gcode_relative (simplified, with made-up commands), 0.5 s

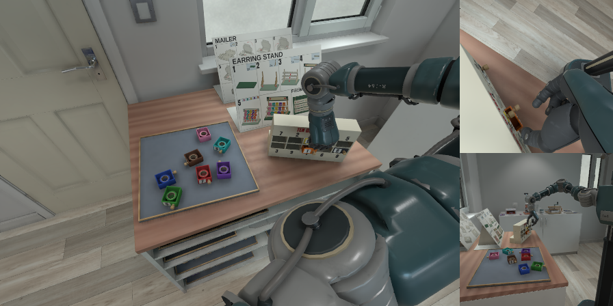R 190 -606 966, 29 -39 -88, -82 37 -43, 20, tips 15 22 125, 15 69 125, 6 44 74, -10 41 66, -21 39 59. Base. Head -50 48. Camera 101 -67 1421, 43 -51 -74, -77 -64 0

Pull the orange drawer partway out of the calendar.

G91 G1 X-5.3 Y-0.9 Z-21.4 A-4.0 B10.4 C16.3 S0.0
M100 (thumb) 1.5 16.1 -3.9
M100 (index) 1.8 -17.7 -3.8
M100 (middle) 0.4 -0.2 -3.5
M100 (ring) 0.0 0.0 -2.1
M100 (little) -0.2 1.0 -2.0
